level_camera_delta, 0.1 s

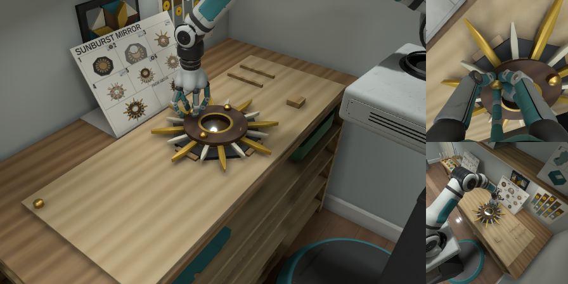R -61 667 1016, 0 100 0, 81 0 -59, 22, tips 0 -17 148, 16 -5 148, 11 15 148, -13 18 149, -39 -13 147. Base. Camera 743, 0 62 78, 100 -1 0

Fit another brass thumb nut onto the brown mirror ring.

R501503500500500500485t500504498i498501499m498497498r503496498l505502500 B500500500
